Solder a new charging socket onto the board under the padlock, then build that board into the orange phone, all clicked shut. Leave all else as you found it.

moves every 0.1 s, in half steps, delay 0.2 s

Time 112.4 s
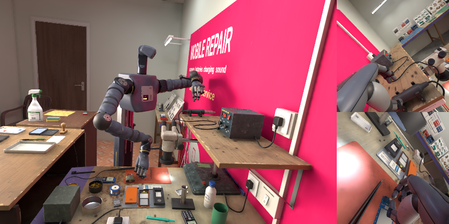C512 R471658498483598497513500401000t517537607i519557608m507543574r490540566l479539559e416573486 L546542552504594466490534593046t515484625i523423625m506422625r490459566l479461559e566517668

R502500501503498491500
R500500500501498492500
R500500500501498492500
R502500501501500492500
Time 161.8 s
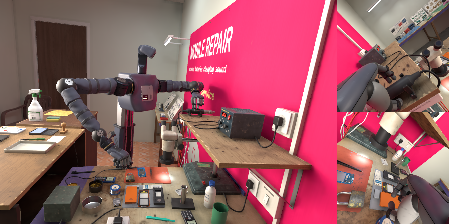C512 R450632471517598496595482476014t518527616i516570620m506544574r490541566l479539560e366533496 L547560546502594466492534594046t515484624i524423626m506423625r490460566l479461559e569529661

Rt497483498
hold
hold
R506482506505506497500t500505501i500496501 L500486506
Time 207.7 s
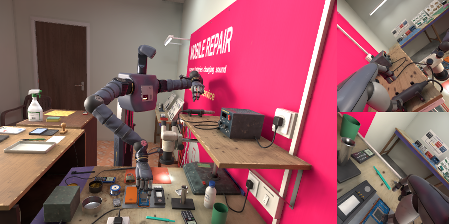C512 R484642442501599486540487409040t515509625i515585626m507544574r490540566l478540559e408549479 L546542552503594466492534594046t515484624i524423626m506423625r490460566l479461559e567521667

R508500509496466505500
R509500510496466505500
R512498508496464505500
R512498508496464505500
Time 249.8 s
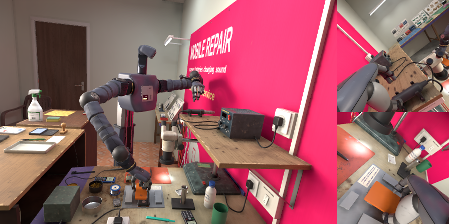C512 R479647451501600500600499510032t515513624i515577625m506544563r490542557l478542552e405547478 L547542552503594467492533594046t515484624i524423626m506423625r490460566l479461559e567520667

R502504501
hold
hold
R501510498498500499500
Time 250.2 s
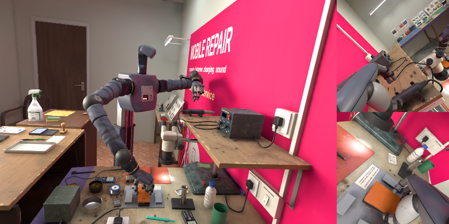C512 R480649452501600500599499510032t515513624i515577625m506544563r490542556l478542551e407549478 L546542552503594467492534594046t515484624i524423626m506423625r490460566l479461559e567520667

R501520496
R500518500
R499508502
R499504504
R498504506t501512499i502488498
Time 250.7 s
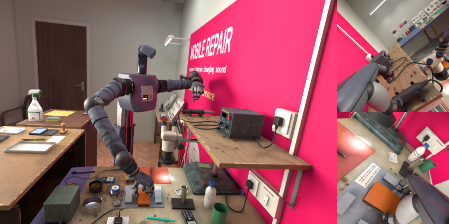C512 R480652451501600499599499510033t515513624i515577625m506544563r490542556l478542551e408551479 L546542552503594467492533594046t515484624i524423626m506423625r490460566l479461559e567520667

Rt500504500i500496500
Rt500499500i500501500
Rt500498500i500502500
R500500500t500497500i500503500
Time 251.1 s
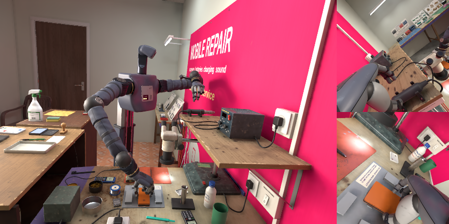C512 R480653452501600499599499510034t514512624i515578626m506544563r490542556l478542551e408551479 L546542552503594467492533594046t515484624i524423626m506423625r490460566l479461559e567521667

Rt500497500i500503500
hold
Rt501500500i500503500m500499505r500500503l500499502
Rm500498507r500499504l501498505
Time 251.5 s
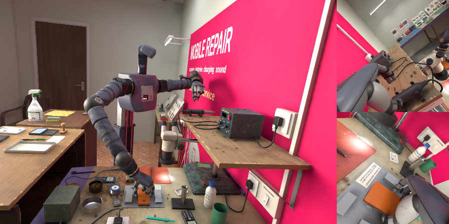C512 R480653452501600499599499510039t514509624i515582626m506544563r490542556l478542551e408551479 L546542552503594467492533594046t515484624i524423626m506423625r490460566l479461559e567521667

Rm500498507r500498507
Rt500501500m500500506r500500504l500499502
Rm500501505r500501503l500500502
Rr500500502
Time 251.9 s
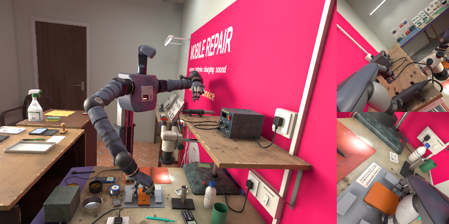C512 R480653452501600499599499510038t515510624i515584626m506542571r490541562l479539556e408551479 L546542552503594467492534594046t515484624i524423626m506423625r490460566l479461559e567521667

R500498500r500500502
R498486499500502500500l500500502
R498474499r500499501
R499480497r500499501
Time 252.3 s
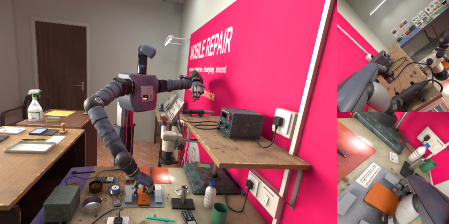C512 R480652452501600499600499510038t515510624i515584626m506543574r490541564l478540558e408550479 L546542552503594467492533594046t515484624i524423626m506423625r490460566l479461559e567521667

Rr500499501l501500501
R500500500
Rt500504500i500496500
Rt500512500i500488500
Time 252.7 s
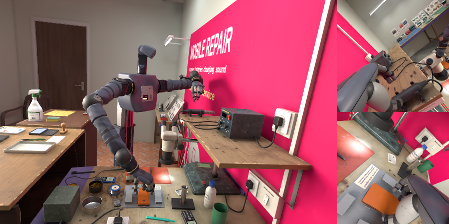C512 R480649452501600499600499510038t515510624i515584626m506543574r490540566l479539559e407549478 L546542552503594467492534594046t515484624i524423626m506423625r490460566l479461559e567521667

hold
Rt500510500i500488500
Rt500502500i500494500
Rt500502500i500496500
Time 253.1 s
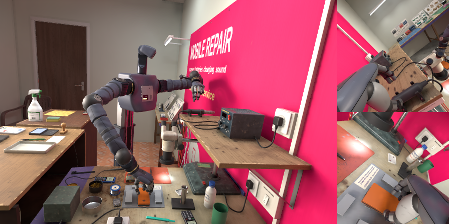C512 R480649452501600499600499510021t515521624i515572626m506543574r490540566l479539559e407549478 L546542552503594467492534594046t515484624i524423626m506423625r490460566l479461559e567521667

Rt500503500
Rt500503499i500495499
R500500500t501509498i502489497m500500498r500500498l500500498
R500506500t500501500i500501500m500500501r500500501l500499500
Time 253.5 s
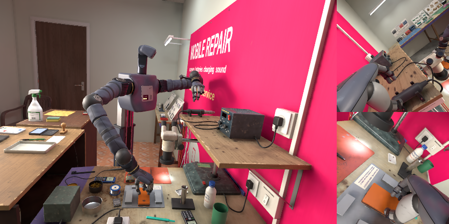C512 R480649452501600499600499510016t515524624i515568626m506543574r490540566l479539559e407549478 L546542552503594467492534594046t515484624i524423626m506423625r490460566l479461559e567521667

R500512500i500504501m500500501r500500501
R500514500l500500501
R499516502500500500500
R499522502i499504501
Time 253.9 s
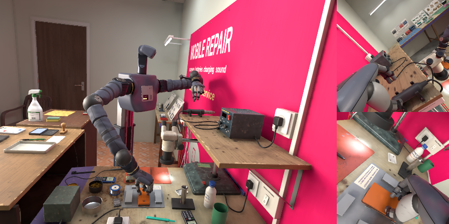C512 R480650451501600499600499509011t516527624i516565625m506543574r490540566l479539559e407550479 L546541553503594467492534594046t515484624i524423626m506423625r490460566l479461559e567520667

R497526501t499498501i499505501
R497526501t499498501i499506501
Ri499507501
Rt499497501i499507501
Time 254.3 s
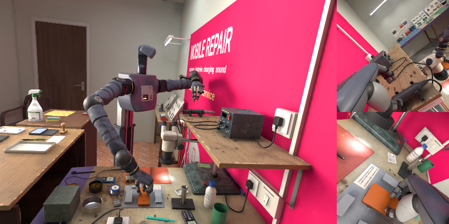C512 R480651451501600499600499509012t516527624i516564625m506543575r490540566l479539559e408550479 L546541553503594466493534594046t515484624i524423626m506423625r490460566l479461559e567520667

Ri498508501
hold
Rt498496501i498509501
R497522501t499491501i499514501
R498506499t498484501i499520501
R497486503500498500500t498487501i499515501
